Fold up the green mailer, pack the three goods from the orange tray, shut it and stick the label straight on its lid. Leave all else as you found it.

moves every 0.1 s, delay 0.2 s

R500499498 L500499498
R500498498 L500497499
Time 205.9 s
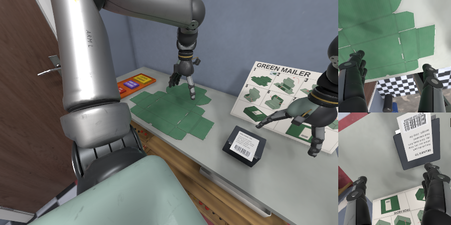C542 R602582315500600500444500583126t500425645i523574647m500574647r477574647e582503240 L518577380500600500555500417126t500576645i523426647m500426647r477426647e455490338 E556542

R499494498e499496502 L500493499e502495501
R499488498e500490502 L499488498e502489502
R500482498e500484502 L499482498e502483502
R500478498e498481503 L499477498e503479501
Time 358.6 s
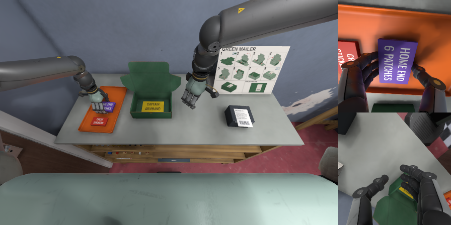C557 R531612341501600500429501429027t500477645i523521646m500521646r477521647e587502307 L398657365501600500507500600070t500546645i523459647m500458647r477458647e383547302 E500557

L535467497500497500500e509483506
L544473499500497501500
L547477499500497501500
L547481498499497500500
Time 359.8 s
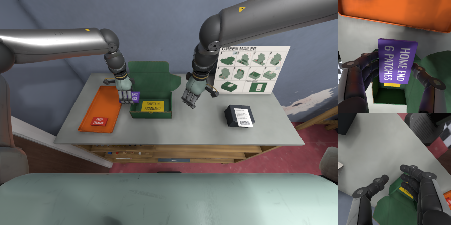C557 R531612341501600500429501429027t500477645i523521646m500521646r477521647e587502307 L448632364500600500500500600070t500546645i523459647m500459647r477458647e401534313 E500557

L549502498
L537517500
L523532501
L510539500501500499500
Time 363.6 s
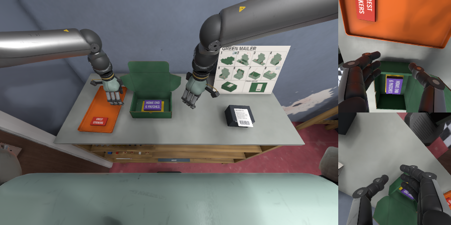C557 R531612341501600500429501429027t500477645i523521646m500521646r477521647e587502307 L428632361500600500501500600064t500542645i523460647m500460647r477461647e388533304 E500557

L460516467500503500500
L460516467499503500500
L460516467499502500500
L470512475500502500500
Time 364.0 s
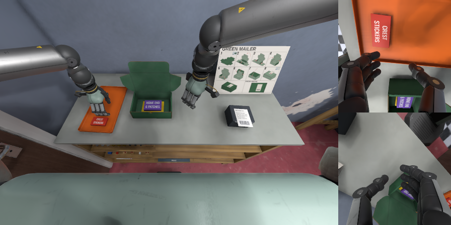C557 R531612341501600500429501429027t500477645i523521646m500521646r477521647e587502307 L410639348501600501504499600065t500542645i523459647m500459647r477460647e374537290 E500557

L487505487
L498499497500500501500
hold
hold
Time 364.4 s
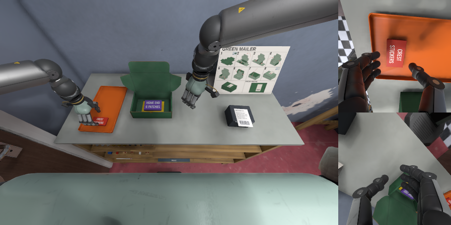C557 R531612342501600500429501429027t500477645i523521646m500521646r477521647e588502307 L398644338501600500507500600065t500542645i523459647m500459647r477460647e366541279 E500557

hold
hold
L500499499
hold
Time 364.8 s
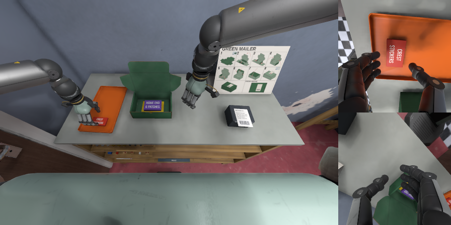C557 R531612342501600500429501429027t500477645i523521646m500521646r477521647e587502307 L397644338500600500507500600065t500542645i523459647m500459647r477460647e366541279 E500557

hold
L498513500
L496525500
L497524499500499500500e501513505
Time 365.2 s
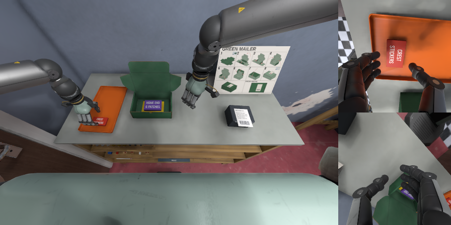C557 R531612342501600500429501429027t500477645i523521646m500521646r477521647e587502307 L397644338500600500507500600065t500542645i523459647m500459647r477460647e366541279 E500557

L499516499
L501513499
L501511499
L501506499
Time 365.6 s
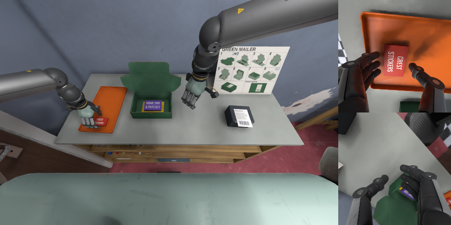C557 R531613342501600500429501429027t500477645i523521646m500521646r477521647e587503307 L396655338500600500506500600065t500542645i523459647m500459647r477460647e367546280 E500557

hold
hold
Lt500498500i500502500m500502500r500502500
Lt500495500i500505500m500505500r500505500
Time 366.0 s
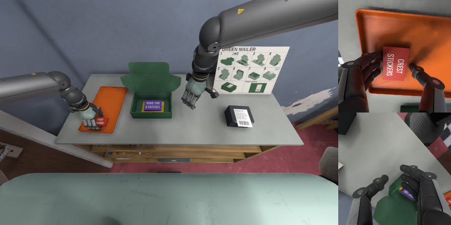C557 R531613342501600500429501429027t500477645i523521646m500521646r477521647e587503307 L396657339500600500506500600065t500542645i523459647m500459647r477460647e367547282 E500557

hold
Lt500495500i500505500m500505500r500505500
Lt500495500i500505500m500505500r500505500
Lt500495500i500505500m500505500r500505500
Lt500495500i500505500m500505500r500505500
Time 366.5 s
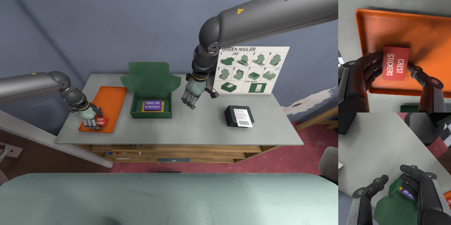C557 R531613342501600500429501429027t500477645i523521646m500521646r477521647e587503308 L396657339500600500506500600057t500538645i523463646m500463647r477463647e367547282 E500557

Lt500495500i500505500m500505500r500505500
Lt500500499i500505500m500501500r500499500
Lt500497500i500501500m500501500r500501500
Lt500492499i500502500m500503500r500503500
Lt500488498i500504499m500505499r500505499
Lt500488498i500505499r500506499
Lt500488498i500506499m500507499r500507499
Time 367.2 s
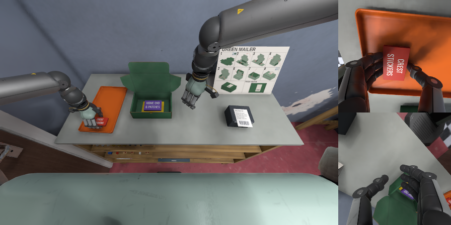C557 R531613342501600500429501429027t500477645i523521646m500521646r477521647e587503307 L396657339500600500506500600052t500536645i523466647m500466647r477466647e367547282 E500557

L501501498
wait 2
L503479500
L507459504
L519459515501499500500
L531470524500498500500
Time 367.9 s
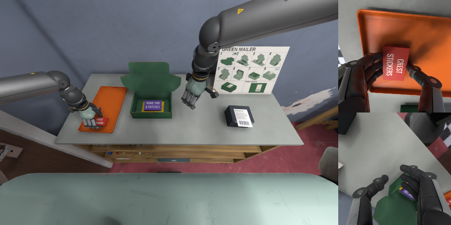C557 R531613342501600500429501429027t500477645i523521646m500521646r477521647e587503307 L396654338500600500506500600050t500535645i523467646m500467646r477467646e367546281 E500557

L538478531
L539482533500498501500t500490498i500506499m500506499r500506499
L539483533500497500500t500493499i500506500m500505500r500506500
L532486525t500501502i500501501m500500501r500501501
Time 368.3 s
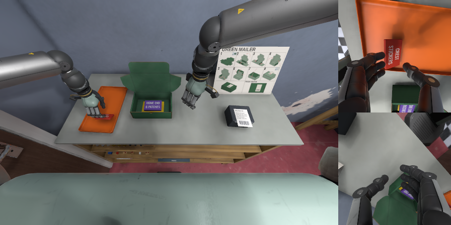C557 R531613342501600500429501429027t500477645i523521646m500521646r477521647e587503307 L407641349501600500504500600037t500526644i523471646m500472646r477472646e372541290 E500557

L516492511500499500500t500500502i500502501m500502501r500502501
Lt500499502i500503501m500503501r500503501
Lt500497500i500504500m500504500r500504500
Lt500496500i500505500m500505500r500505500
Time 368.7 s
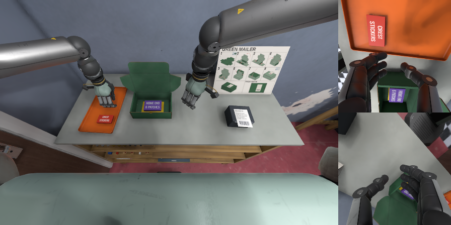C557 R531613341501600500429501429027t500477645i523521646m500521646r477521647e587502307 L419636359500600500501500600031t500523644i523475646m500474646r477475646e382539300 E500557

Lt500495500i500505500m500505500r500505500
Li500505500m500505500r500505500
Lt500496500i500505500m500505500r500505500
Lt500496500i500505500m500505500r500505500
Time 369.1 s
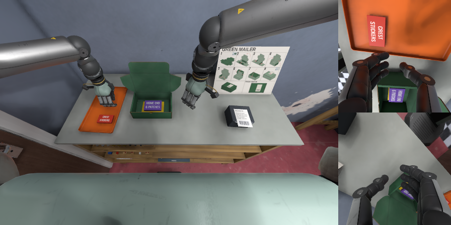C557 R531613341501600500429501429027t500477645i523521646m500521646r477521647e587502307 L420635359501600500501500600022t500520645i523480646m500480647r477480647e382539300 E500557

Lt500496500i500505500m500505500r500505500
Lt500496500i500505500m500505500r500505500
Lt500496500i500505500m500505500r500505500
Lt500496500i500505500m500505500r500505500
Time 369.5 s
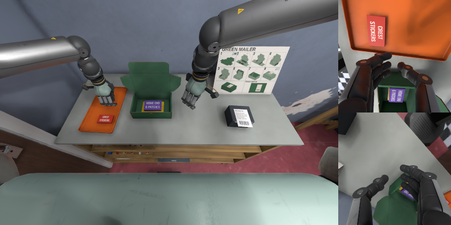C557 R531613341501600500429501429027t500477645i523521646m500521646r477521647e587502307 L419636359500600500501500600012t500515645i523486647m500486647r477486647e382539300 E500557

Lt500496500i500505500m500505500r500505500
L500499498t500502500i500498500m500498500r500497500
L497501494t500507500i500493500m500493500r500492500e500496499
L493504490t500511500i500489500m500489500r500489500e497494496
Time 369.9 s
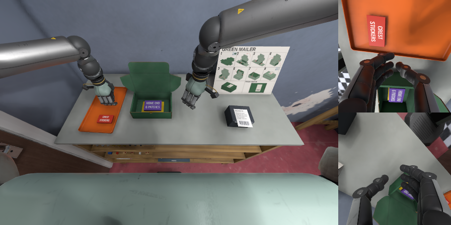C557 R531613341501600500429501429027t500477645i523521646m500521646r477521647e587502307 L419636359500600500501500600002t500511645i523491647m500491647r477492647e382539300 E500557

L491505488t500512500i500488500m500488500r500488500
L491505488t500513500i500488500m500488500r500488500
L491506488t500513500i500488500m500488500r500488500
L491505488500501500500t500513500i500488500m500488500r500488500
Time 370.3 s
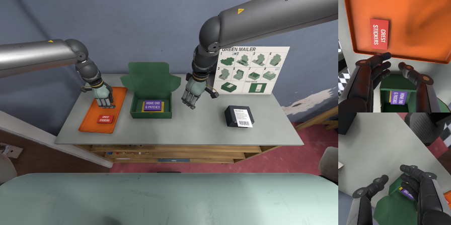C557 R531613341501600500429501429027t500477645i523521646m500521646r477521647e587503307 L417637356500600500501500600019t500519645i523482647m500482647r477482647e380538298 E500557

R501499499 L491505488t500512500i500488500m500488500r500488500
L491505488t500512500i500488500m500488500r500488500
L491505488
L491505488
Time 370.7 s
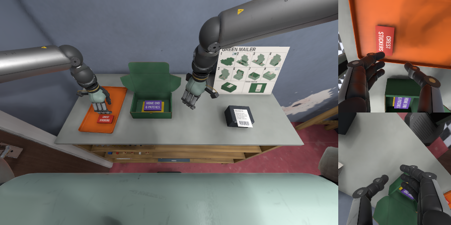C557 R531613341501600500429501429027t500477645i523521646m500521646r477521647e587503307 L413640351500600500502500600048t500533645i523468647m500468647r477468647e376539293 E500557

L491505489
L491505489
L491505488500501501500
L492505489
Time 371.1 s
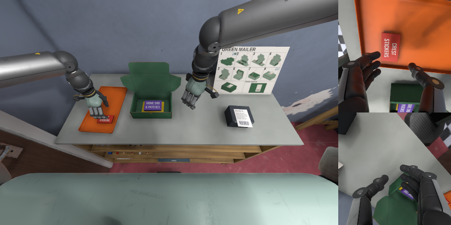C557 R531613341501600500429501429027t500477645i523521646m500521646r477521647e587503307 L408643347500600500502500600063t500541645i523460647m500460647r477460647e372541289 E500557

L495503493
L499500497
hold
hold
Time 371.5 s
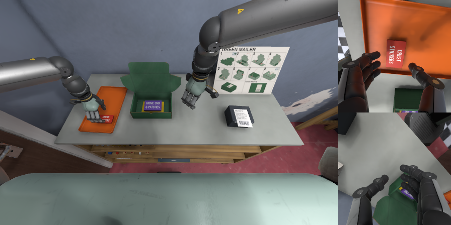C557 R531613342501600500429501429027t500477645i523521646m500521646r477521647e587503307 L405645343500600500503500600064t500542645i523460647m500460647r477460647e370542286 E500557

hold
hold
L502499499
hold
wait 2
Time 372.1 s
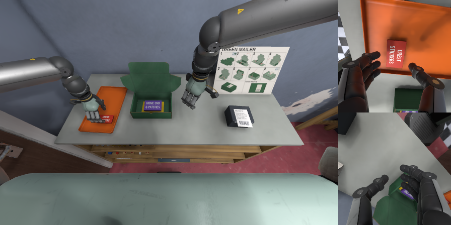C557 R531613342501600500429501429027t500477645i523521646m500521646r477521647e587503307 L405645343500600500503500600064t500542645i523460647m500460647r477460647e370542286 E500557

L499512499
L498525500
L498525500
L500516500
L501512499
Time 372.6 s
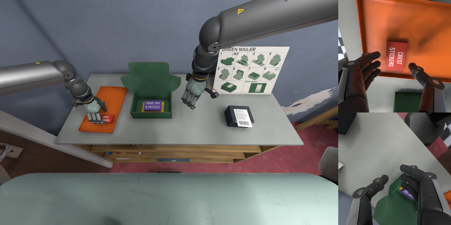C557 R531613342501600500429501429027t500477645i523521646m500521646r477521647e587503307 L404651343500600500503500600064t500542645i523460647m500460647r477460647e370544287 E500557

L501510498
L501506498
hold
hold
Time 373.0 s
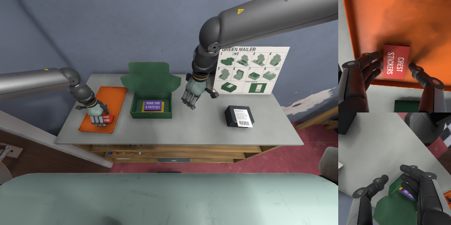C557 R531613341501600500429501429027t500477645i523521646m500521646r477521647e587503307 L404657343500600500503500600064t500542645i523460647m500460647r477460647e371547288 E500557

Lt500498500i500502500m500502500r500502500
Lt500495500i500505500m500505500r500505500
hold
Lt500495500i500505500m500505500r500505500
Lt500495500i500505500m500505500r500505500
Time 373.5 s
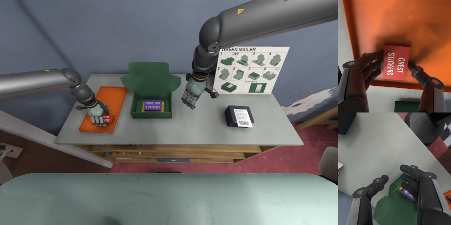C557 R531613342501600500429501429027t500477645i523521646m500521646r477521647e587503307 L404658343500600499503501600060t500540645i523462647m500462647r477461646e371547289 E500557

Lt500495500i500505500m500505500r500505500
Lt500495500i500505500m500505500r500505500
Lt500500499i500501500m500505500r500505500
Lt500498500i500501500m500501500r500501500
Lt500493499i500503500m500502500r500502500
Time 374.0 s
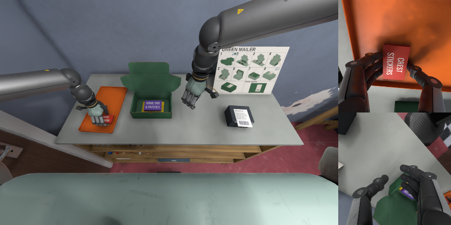C557 R531613342501600500429501429027t500477645i523521646m500521646r477521647e587503307 L404658343500600500503500600052t500537645i523467647m500467647r477466647e371547289 E500557

Lt500488498i500505499m500504499r500504499
Lt500487498i500506499m500505499r500505499
Li500507499m500506499r500506499
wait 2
L503478501
L507457505
L518456516
L529467527500499500500
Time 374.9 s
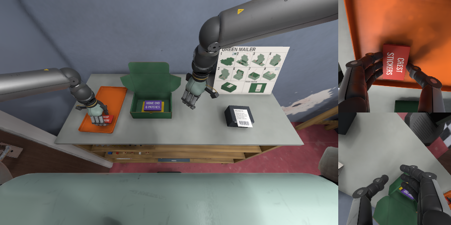C557 R531613342501600500429501429027t500477645i523521646m500521646r477521647e587503307 L404654343500600500503500600050t500535645i523467647m500467646r477466646e371546288 E500557

L536474533500498500500
L538478534500498500500
L541481531e539485534
L544484525500499500500e541483531
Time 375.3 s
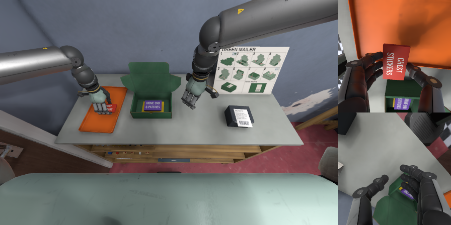C557 R531613342501600500429501429027t500477645i523521646m500521646r477521647e587503307 L415639354500600500501500600050t500535645i523467647m500467646r477466646e378540296 E500557

L548488514
L553494504
L555499499
L554500498
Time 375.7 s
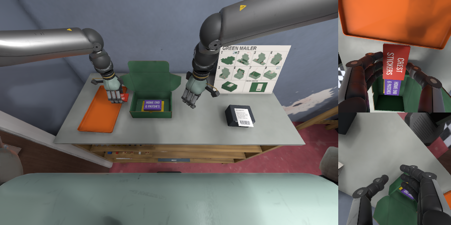C557 R531611341501600500429501429027t500477645i523521646m500521646r477521647e587501306 L434631364500600500500500600050t500535645i523467647m500467646r477466646e393533308 E500557

L554500498e540496519
L554500499501500500500e543492517
L551505499e541499515
L546515498
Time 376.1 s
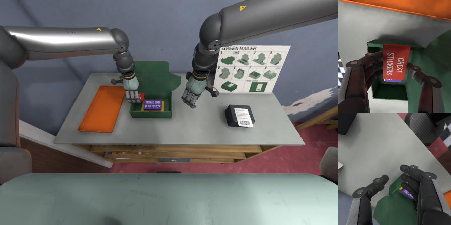C557 R531611341501600500429501429027t500477645i523521646m500521646r477521647e587502306 L458632364500600499500501600050t500535645i523467647m500467646r477466646e408533316 E500557

L528528500
L509536501
L500532500
L498522499
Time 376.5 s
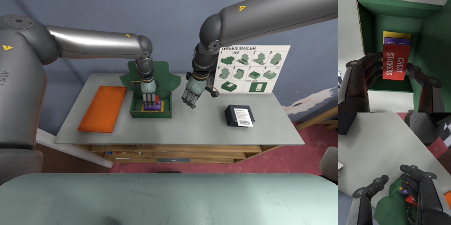C557 R531611341501600500429501429027t500477645i523521646m500521646r477521647e586502306 L476638364500600500500500600050t500535645i523467647m500467646r477466646e422536322 E500557

L499510499
hold
hold
hold
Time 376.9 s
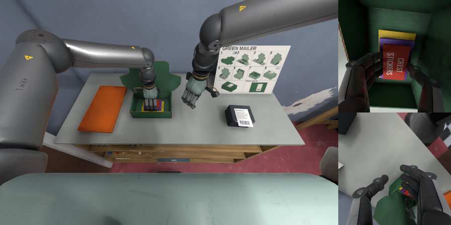C557 R531611341501600500429501429027t500477645i523521646m500521646r477521647e587502306 L476648365500600500500500600050t500535645i523467646m500467646r477467646e425542323 E500557

L500500500
hold
hold
hold
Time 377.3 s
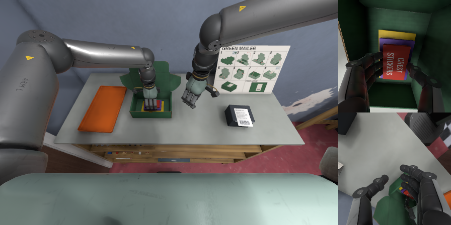C557 R531611342501600500429501429027t500477645i523521646m500521646r477521647e587502307 L476648365500600499500501600050t500535645i523467646m500467646r477467646e425542323 E500557

L500499499500500500500
hold
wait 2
Li500506499
L499500498t500495499i500503500m500503500r500503500
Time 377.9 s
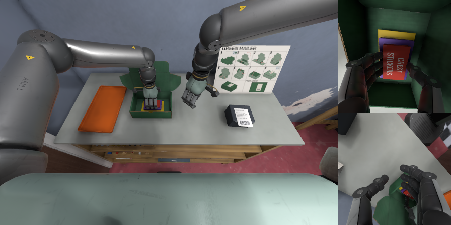C557 R531611341501600500429501429027t500477645i523521646m500521646r477521647e587502306 L476648365500600499500501600050t500535645i523467647m500467646r477467646e425542323 E500557

L499502498t500501500i500500501m500499500r500499500
L499503498i500499500
Lm500499500r500499500
Lt500501500i500498500m500498500r500498500
Li500497500m500497500r500497500
Lt500503500i500494500m500495500r500495500
Lt500504500i500494500m500494500r500494500
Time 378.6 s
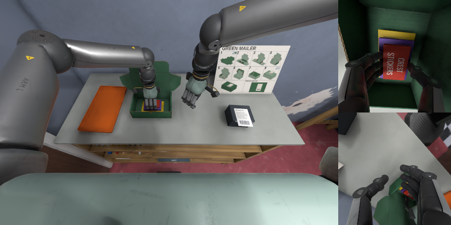C557 R531611341501600500429501429027t500477645i523521646m500521646r477521647e587502307 L476648365500600499500501600054t500538645i523466646m500466646r477465646e425542323 E500557

L499502497t500502500i500494501
Li500495501m500495501r500495501
Li500495501m500496501
Lm500499500r500501500
L499488498501500500500i500494501m500502500
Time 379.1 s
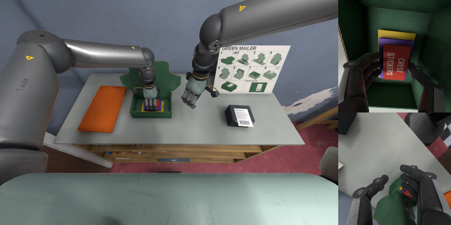C557 R531611341501600500429501429027t500477645i523521646m500521646r477521647e587502306 L476648365500600499500501600061t500540645i523464646m500461646r477460646e425542323 E500557

L499465497i500496501m500501500r500501500
L492451495t500496500i500506500m500503500r500503500
L481451489t500493500i500511500m500506500r500506500
L470458484t500490500i500512500m500509500r500509500e472467484
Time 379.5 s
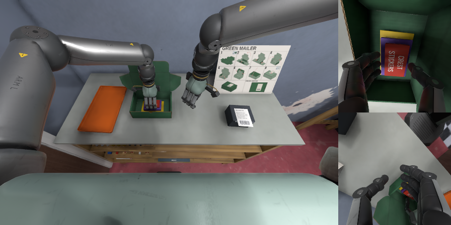C557 R531611341501600500429500429027t500477645i523521646m500521646r477521647e587502306 L476642364500600500500500600062t500540645i523459647m500461647r477461646e423538322 E500557

L463464481t500488500i500511500m500511500r500511500e469467480
L471477485t500489500i500506500m500512500r500512500e478480485
L487490492t500495500i500506500m500505500r500505500e491494494
L498498498t500496500m500505500r500505500
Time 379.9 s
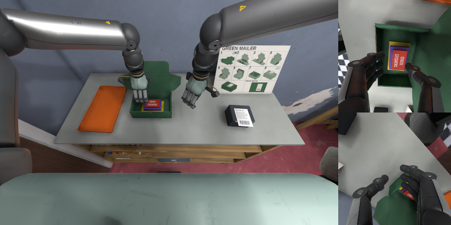C557 R531611341501600500429501429027t500477645i523521646m500521646r477521647e587502306 L465623359500600501500499600045t500532645i523471647m500469647r477469646e410524315 E500557

Lt500497499i500502499m500501500r500501500
Lt500493498i500503499m500503499r500503499
Lt500499500i500501500m500501500r500499500
Lt500497500i500502500m500502500r500501500
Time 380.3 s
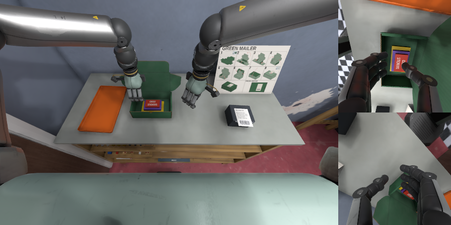C557 R531611341501600500429500429027t500477645i523521646m500521646r477521647e587502306 L461621357500600500500500600032t500525645i523477647m500476647r477476646e407523313 E500557

L499499498t500502501i500500501
Li500499500m500501500
Li500499500
hold
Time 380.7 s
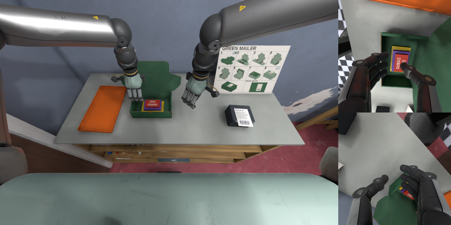C557 R531611341501600500429501429027t500477645i523521646m500521646r477521647e587502306 L461621357500600500500500600027t500522644i523478647m500477646r477477646e407523313 E500557

hold
B500501499
B500510496
B500524490
B501539483
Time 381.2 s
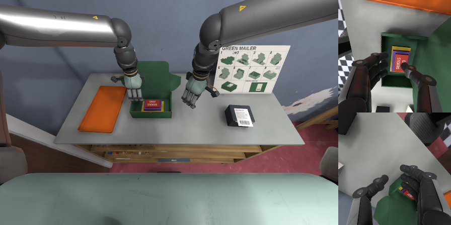C557 R531611341501600500429500429027t500477645i523521646m500521646r477521647e587502307 L461621357500600500500500600028t500524645i523477647m500478646r477477646e407523313 E500557

B501549479
B501555478
B501554478
B502549479
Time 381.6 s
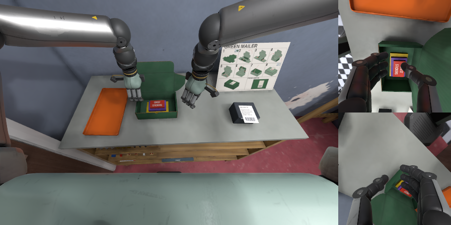C557 R530611341501600500429501429027t500477645i523521646m500521646r477521647e588502307 L460621357500600500500500600028t500524645i523477647m500478646r477477646e408523312 E500557

L503499499 B501537484
B501521491
hold
hold
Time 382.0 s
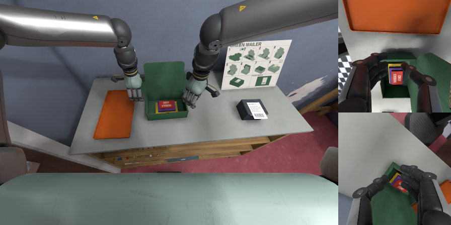C557 R532611341501600500429501429027t500477645i523521646m500521646r477521647e590502307 L462621357501600500500500600028t500524645i523477647m500478646r477477646e410523313 E500557

hold
hold
hold
hold
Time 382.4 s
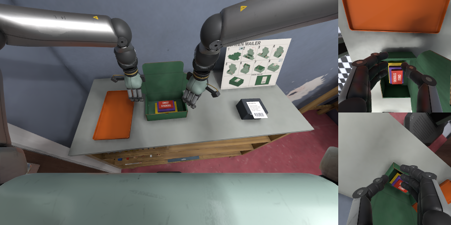C557 R531611341500600500429500429027t500477645i523521646m500521646r477521647e586502306 L461621357500600500500500600028t500524645i523477647m500478646r477477646e406523313 E500557

hold
hold
hold
R503496505500495501500t500499500i500502500m500502500r500501500 L499493500500499499500
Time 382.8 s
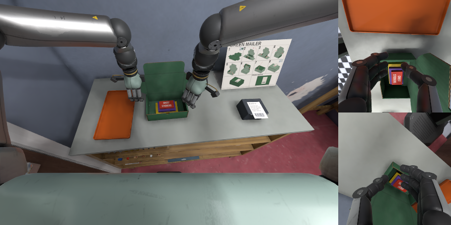C557 R531611341501600500429501429027t500477645i523521646m500521646r477521647e587502306 L461621357500600500500500600028t500524645i523477647m500478646r477477646e407523313 E500557

R504494512500489502500e505504501 L496488501500499498500
R505493515501487502500e508508502 L495486502500498498500
R506493515501487502500e506507502 L495486503500498498500
R506492515501487502500 L496485503500498497500
